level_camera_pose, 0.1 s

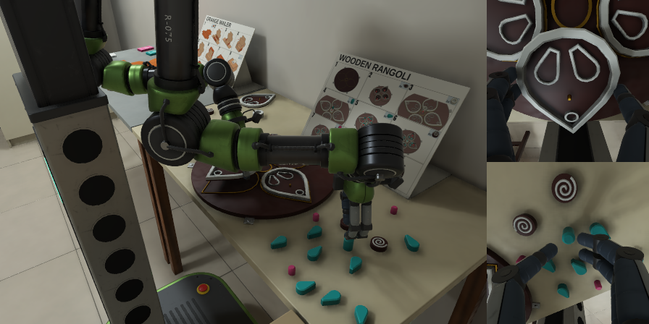R 202 532 577, 0 100 0, 6 0 -100, 25, tips 0 -22 145, 12 20 146, -12 21 147. L -47 532 850, 0 100 1, 44 1 -90, 118, tips 0 68 146, 12 -68 147, -12 -67 147. Base. Camera 598, -2 53 85, 100 5 0
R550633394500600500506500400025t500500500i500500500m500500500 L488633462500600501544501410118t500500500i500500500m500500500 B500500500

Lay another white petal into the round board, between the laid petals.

Ri500499500m500500501 L487637459500600500540500408104t500486503i500514503m500512502
